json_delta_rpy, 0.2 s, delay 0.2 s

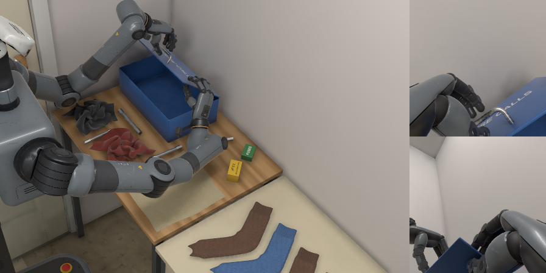R 669 90 1038, 5 99 13, 63 -13 76, 11, tips 17 33 123, 25 60 124, 6 60 125, -14 61 121. L 661 250 1080, 14 0 -99, -99 -8 -14, 24, tips 17 -26 123, 25 -67 125, 6 -67 124, -14 -67 121. Base. Camera -148 -1135 2242, 42 57 -70, 84 -54 7

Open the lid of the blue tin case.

{"right": {"grip": 0.09, "thumb": {"thumb_x": 0.9, "thumb_y": 0.7, "thumb_z": 0.6}}, "left": {"position": {"x": -26.8, "y": 3.7, "z": 14.9}, "rotation": {"roll": 0.2, "pitch": -0.6, "yaw": 0.0}}}
